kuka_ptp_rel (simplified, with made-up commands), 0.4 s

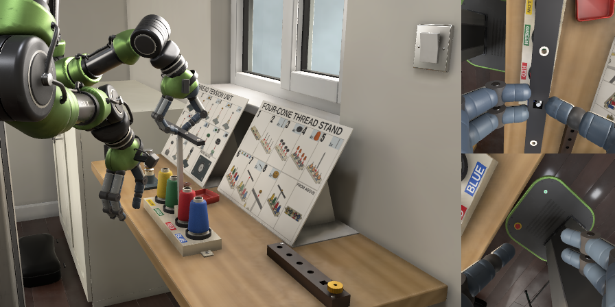R joints -66 -45 125 -19 -44 -150, 169 -88 118, 0 0 -100, -71 -70 0, 48, tips 0 -33 145, 12 32 146, -12 32 146. L joints -47 -17 131 -29 -89 -133, 318 42 237, -4 0 -100, 99 11 -4, 13, tips 0 15 128, 12 -15 130, -12 -15 130. Torso joints 726. Base. Camera 28 -1095 513, 33 90 -27, 94 -34 1

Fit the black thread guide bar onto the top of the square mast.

R: PTP_REL {A1 -0.04, A2 0.01, A3 0.00, A4 -0.03, A5 -0.02, A6 0.05}
R: GRIP(47.8)
L: PTP_REL {A1 0.01, A2 -0.58, A3 -1.11, A4 -0.03, A5 1.48, A6 0.82}
L: GRIP(0.0)
